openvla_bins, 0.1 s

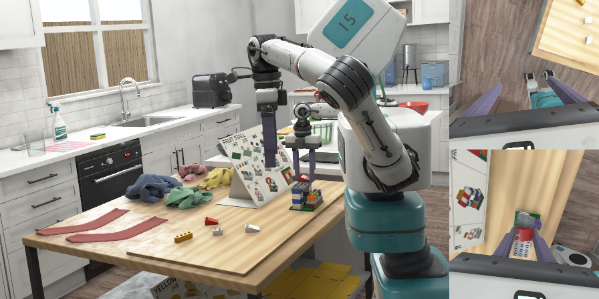R 305 107 2028, 8 98 20, 88 3 -48, 47. L 114 15 1297, 8 98 20, 12 -21 97, 128. Base. Camera 657, -8 -98 -20

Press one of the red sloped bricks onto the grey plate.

128 131 129 128 128 128 71 128 128 128 128 128 128 255 128 128 128
